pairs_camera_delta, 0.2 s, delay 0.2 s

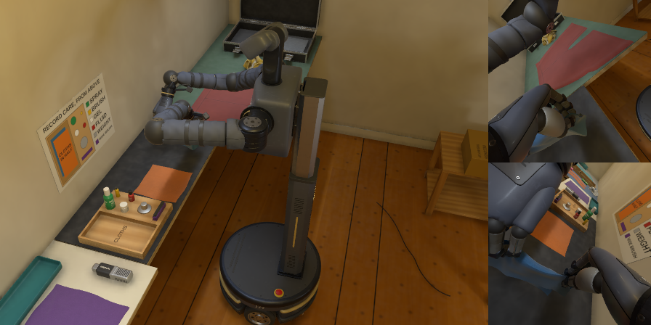R -358 -170 2069, -1 77 64, -35 60 -72, 0, tips 16 40 126, 23 53 126, 4 53 127, -13 47 122, -28 49 109. L -212 -137 2033, -2 76 65, -35 61 -71, 0, tips 14 -44 121, 21 -57 125, 4 -57 124, -13 -53 122, -28 -55 109. Base. Camera 1343, 1 -76 -65

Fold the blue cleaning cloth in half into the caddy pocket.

R: position x=-16 y=-39 z=-56 rotation rx=-0.2 ry=+9.6 rz=+8.1 thumb thumb_x=+1 thumb_y=+25 thumb_z=-9 index index_x=-3 index_y=-14 index_z=-5 middle middle_x=+0 middle_y=-7 middle_z=-3 ring ring_x=+0 ring_y=+0 ring_z=+0 little little_x=+0 little_y=+0 little_z=+0 | L: position x=-31 y=-20 z=-79 rotation rx=-0.5 ry=+9.7 rz=+8.0 thumb thumb_x=+2 thumb_y=-8 thumb_z=-3 index index_x=+0 index_y=+8 index_z=-3 middle middle_x=+0 middle_y=+1 middle_z=-1 ring ring_x=+0 ring_y=-1 ring_z=+0 little little_x=+0 little_y=+0 little_z=+0 | base forward=+0 left=+0 turn_left=+0.0
